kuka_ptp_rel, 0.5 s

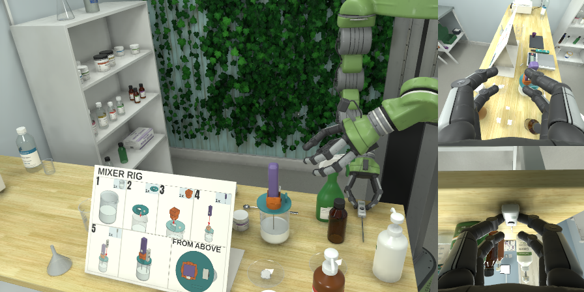R joints -40 -7 25 97 18 -85 -57, 506 129 27, 60 37 -71, -52 85 0, 18, tips 18 -17 146, 18 18 146, -18 20 146, -18 -20 146. L joints 10 54 43 17 77 -99 67, 796 138 326, 51 -64 -57, -78 -63 0, 44, tips 18 30 147, 18 -30 146, -18 -31 147, -18 30 147. Torso joints 735. Base. Camera 1424 572 769, -56 -69 -47, -75 66 -7

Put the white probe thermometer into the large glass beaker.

R: PTP_REL {A1 -0.85, A2 -0.47, A3 10.16, A4 3.53, A5 9.22, A6 -16.45, A7 16.73}
R: GRIP(3.4)
L: PTP_REL {A1 0.01, A2 -0.05, A3 0.05, A4 0.02, A5 0.02, A6 -0.02, A7 0.02}
L: GRIP(28.4)
L: SET_thumb({thumb_x 0.0, thumb_y -10.2, thumb_z -0.1})
L: SET_index({index_x 0.0, index_y 7.5, index_z -0.1})
L: SET_middle({middle_x 0.0, middle_y 8.4, middle_z -0.1})
L: SET_ring({ring_x 0.0, ring_y -8.8, ring_z 0.0})
